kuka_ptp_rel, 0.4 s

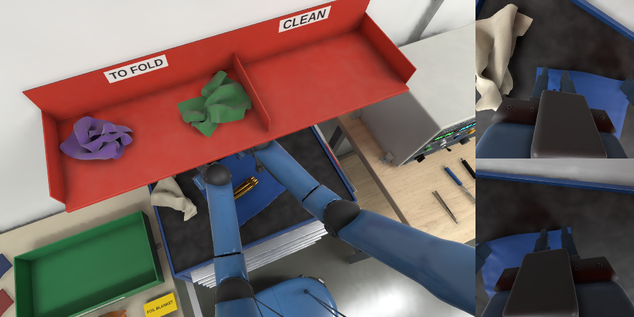R joints -17 36 53 0 -60 0, 723 -12 42, 47 15 -87, 30 -95 0, 26. L joints -12 22 77 -16 -73 31, 666 145 42, 48 16 -86, 30 -95 -1, 26. Torso joints 841. Base. Camera 238 157 991, 42 -14 -90, -37 -93 -2

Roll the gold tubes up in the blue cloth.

R: PTP_REL {A1 0.53, A2 -3.41, A3 7.00, A4 0.14, A5 -2.30, A6 -0.60}
L: PTP_REL {A1 0.04, A2 -1.97, A3 4.52, A4 0.22, A5 -2.16, A6 -0.66}
